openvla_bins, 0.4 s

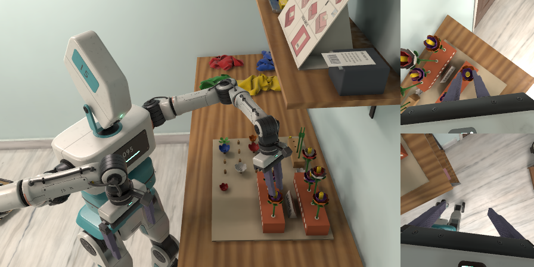R -186 291 995, 8 79 61, -59 53 -61, 128. L 269 198 1256, 22 85 47, -74 46 -50, 32. Base. Camera 1164, -8 -79 -61

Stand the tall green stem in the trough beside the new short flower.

128 128 128 128 128 128 255 134 92 129 125 126 122 63 128 128 128
